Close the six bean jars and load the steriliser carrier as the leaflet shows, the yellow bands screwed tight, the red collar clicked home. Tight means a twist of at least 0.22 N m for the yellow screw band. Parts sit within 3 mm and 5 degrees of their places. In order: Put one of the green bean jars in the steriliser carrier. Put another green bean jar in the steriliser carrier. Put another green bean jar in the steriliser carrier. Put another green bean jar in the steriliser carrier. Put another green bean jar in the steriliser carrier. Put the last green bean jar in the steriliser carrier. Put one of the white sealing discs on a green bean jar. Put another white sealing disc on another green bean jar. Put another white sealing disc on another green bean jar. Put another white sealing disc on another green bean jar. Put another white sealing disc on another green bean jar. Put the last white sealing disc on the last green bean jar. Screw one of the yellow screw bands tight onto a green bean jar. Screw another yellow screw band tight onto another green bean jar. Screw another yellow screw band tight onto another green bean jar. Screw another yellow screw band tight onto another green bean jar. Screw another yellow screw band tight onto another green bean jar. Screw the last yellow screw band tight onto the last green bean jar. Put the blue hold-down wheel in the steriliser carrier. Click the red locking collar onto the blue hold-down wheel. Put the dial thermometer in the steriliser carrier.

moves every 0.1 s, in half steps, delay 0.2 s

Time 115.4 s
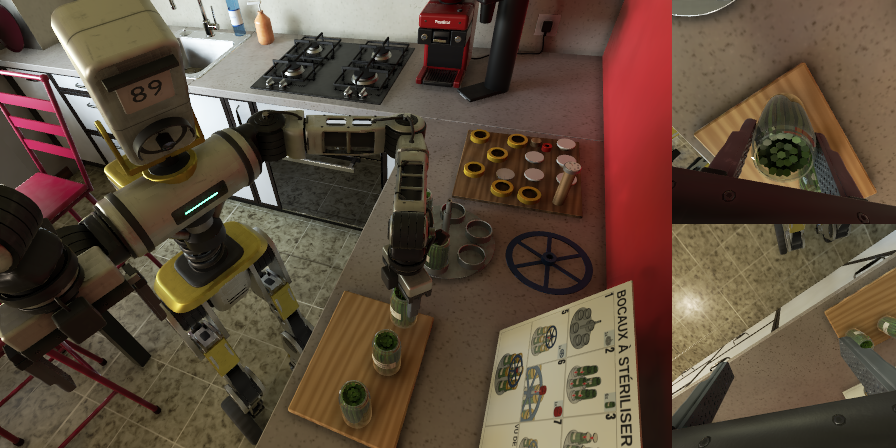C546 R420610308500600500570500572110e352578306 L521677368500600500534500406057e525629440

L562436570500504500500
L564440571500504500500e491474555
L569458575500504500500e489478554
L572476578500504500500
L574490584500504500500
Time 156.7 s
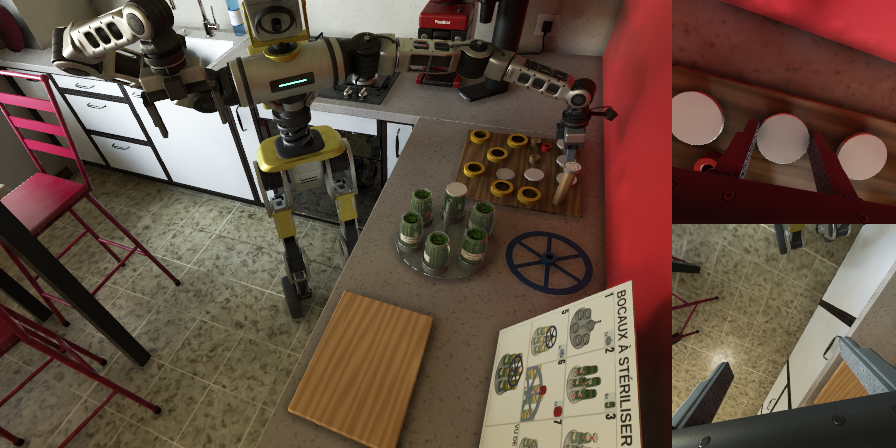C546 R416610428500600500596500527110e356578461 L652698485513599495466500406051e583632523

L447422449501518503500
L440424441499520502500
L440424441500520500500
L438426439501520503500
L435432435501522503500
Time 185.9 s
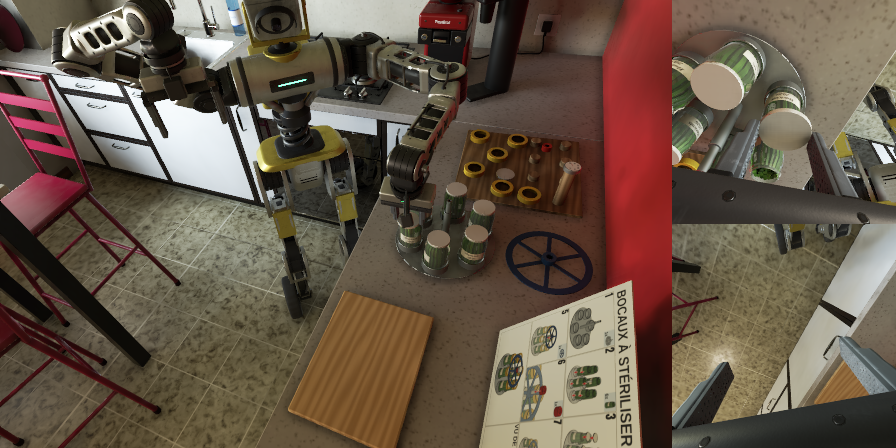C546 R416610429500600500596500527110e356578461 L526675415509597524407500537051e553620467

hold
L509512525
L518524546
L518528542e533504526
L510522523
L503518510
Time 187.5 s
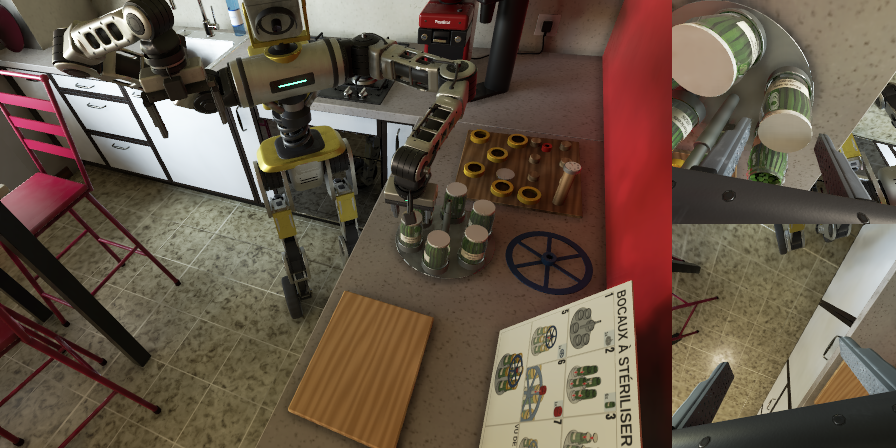C546 R416610429500600500596500527110e356578461 L529683423510597524407500537067e560622472

L505454515499504502500
L515452543496508505500
L528466569493512506500
L542482584493514506500
L552494586495516507500
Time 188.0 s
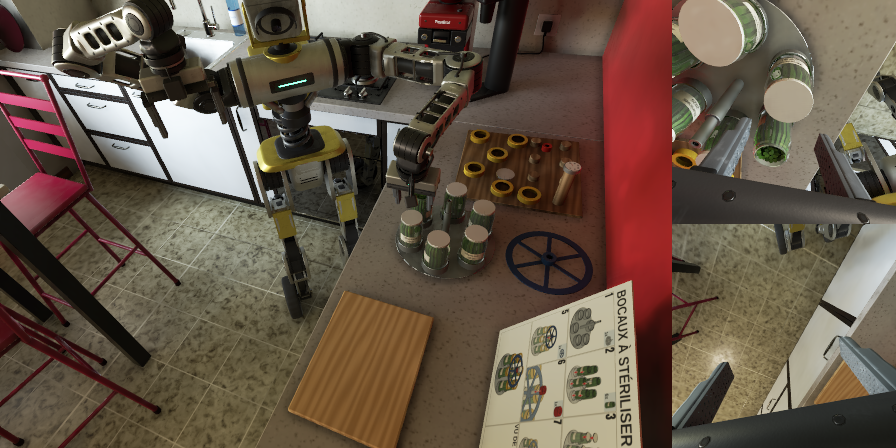C546 R416610428500600500596500527110e356578461 L532674432508597521409499541067e567619481

L560502582495518507500
L566506578493518506500e547504607
L572510574493516506500
L578510568493514506500
L581514561496514505500
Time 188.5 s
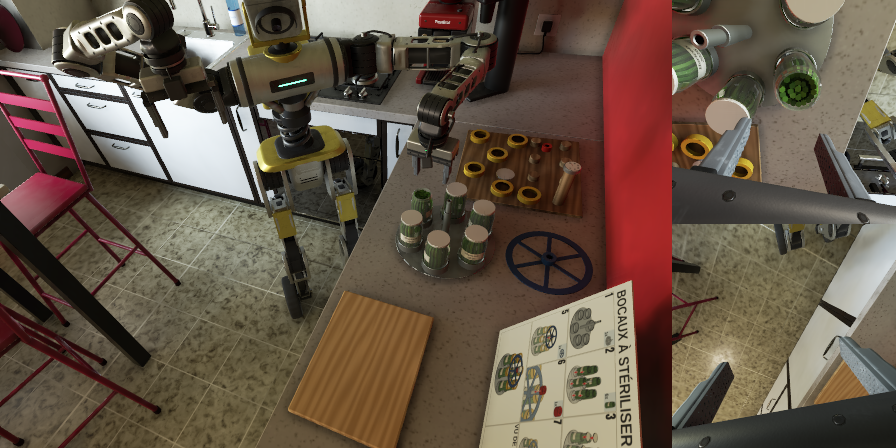C546 R416610429500600500596500527110e356578461 L548674453506599513417497555067e581620508

L583520555497514503500
L583532551495512502500
L583540546494512504500
L584542542495512502500
L588540540495510502500
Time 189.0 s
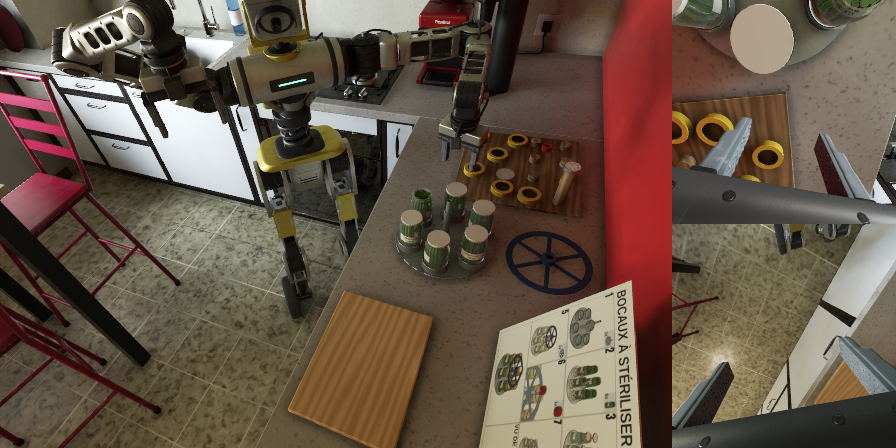C546 R416610429500600500596500527110e356578461 L570681468503600508424497565067e583624534

L589540536495510502500
L590538534495510502500
L591538532495512502500
L589536529496510500500
L578530525496508500500
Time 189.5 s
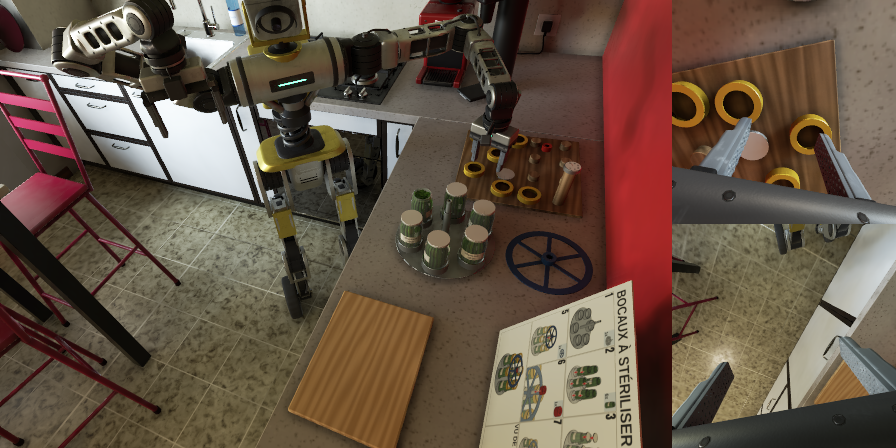C546 R416610429500600500596500527110e356578461 L594692477500600503431498572067e581625546

L562522518496506500500
L535512510
hold
hold
hold
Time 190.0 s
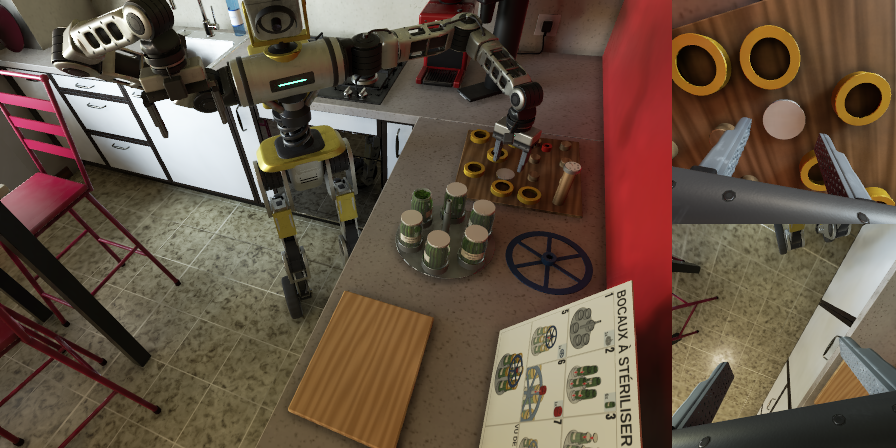C546 R416610429500600500596500527110e356578461 L607697482500600500434500575067e581625547

L499524502
L499546502
L498548499
L499532497
L500518500
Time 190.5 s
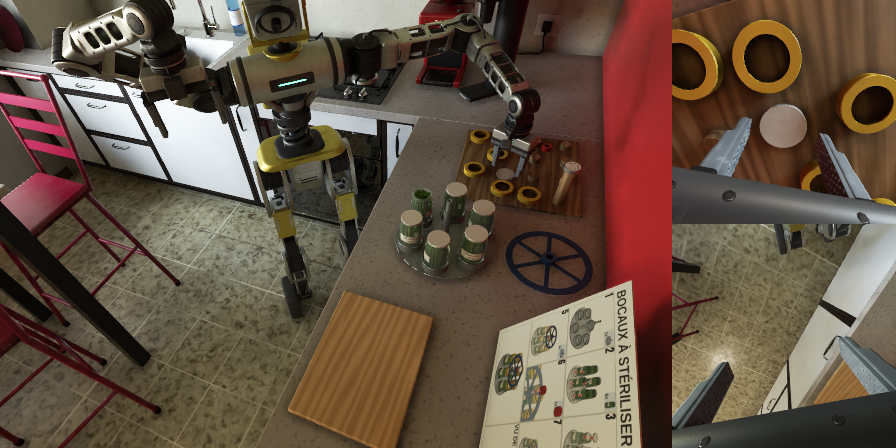C546 R416610429500600500596500527110e356578461 L607704482500600500434500575067e581625545

hold
hold
L500498500500502500471
hold
hold
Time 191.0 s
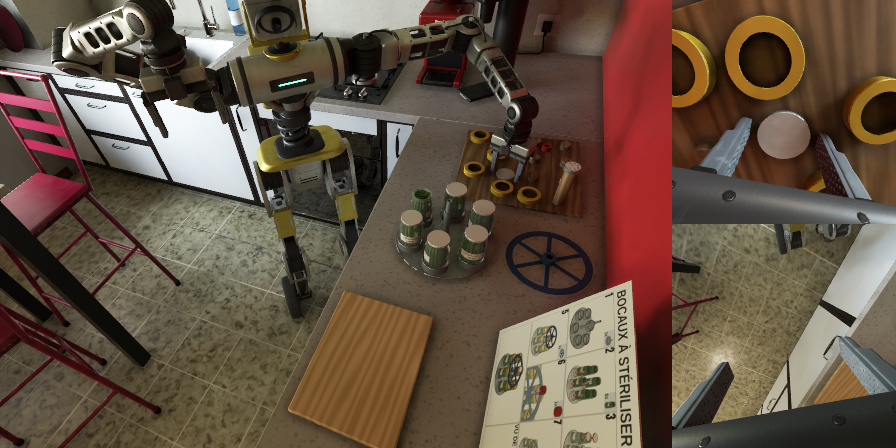C546 R416610429500600500596500527110e356578461 L607706482500600500435500576067e581626544

hold
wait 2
L496470499
L490440494
L465430480
L441438465
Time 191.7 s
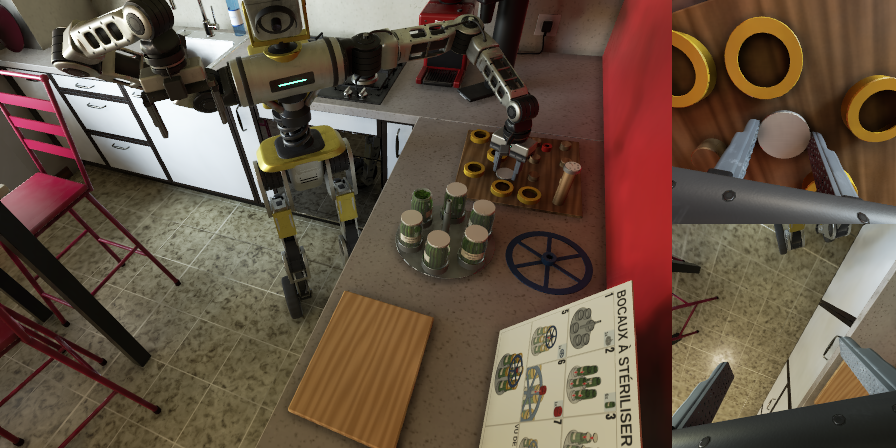C546 R416610428500600500596500527110e356578461 L606702481500600500435500576051e581625546

L423446456
L414452450
L412454450
L413452448
Re500500500 L413452448e508492447
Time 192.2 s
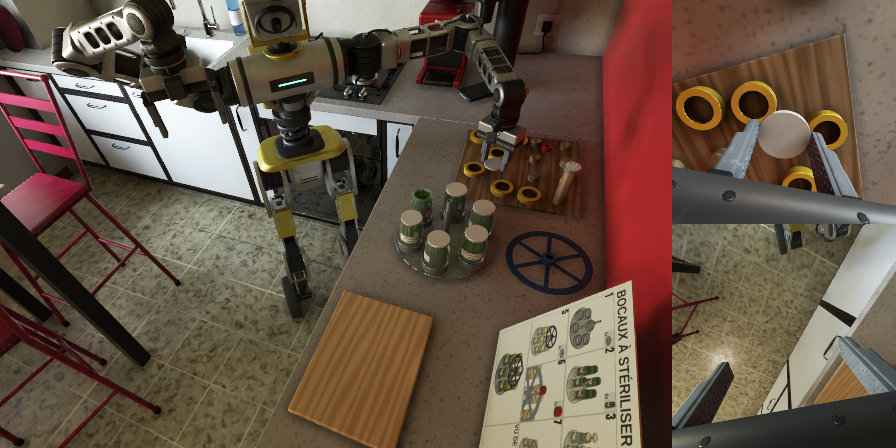C546 R416610429500600500596500527110e356578461 L588686471501600500435500576051e582625542

L411458449
L409470446
L405486447
L404496444
L404498444e490490412
